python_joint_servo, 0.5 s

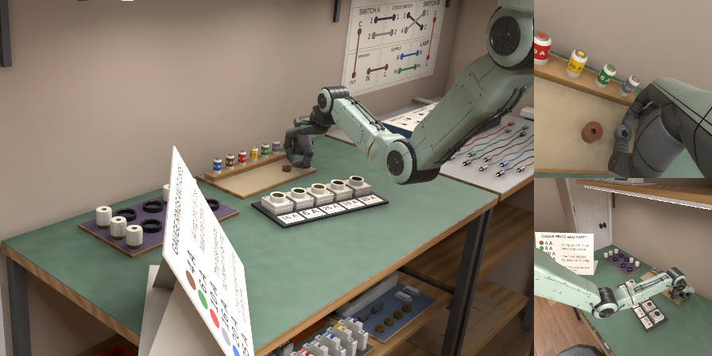R joints 32 31 72 0 -66 1, 686 -361 11, 0 0 -100, 84 -54 0, 9, tips 23 36 128, 24 75 131, 8 52 80, -13 49 72. Torso joints 664. Base. Camera -130 1282 723, 45 -81 -38, -86 -51 8
arm.servo_j([0.562, 0.541, 1.260, -0.008, -1.158, 0.010])
arm.gripper.move(0.009)
arm.move_thumb(0.023, 0.036, 0.128)
arm.move_index(0.024, 0.075, 0.131)
arm.move_middle(0.008, 0.052, 0.080)
arm.move_ring(-0.013, 0.049, 0.072)
torso.move(0.664)
base.move(0.000, 0.000, 0.000)

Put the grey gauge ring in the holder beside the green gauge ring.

arm.servo_j([0.519, 0.494, 1.497, -0.034, -1.347, 0.048])
arm.gripper.move(0.000)
arm.move_thumb(0.023, 0.041, 0.126)
arm.move_index(0.025, 0.069, 0.128)
arm.move_middle(0.008, 0.054, 0.076)
arm.move_ring(-0.013, 0.051, 0.068)
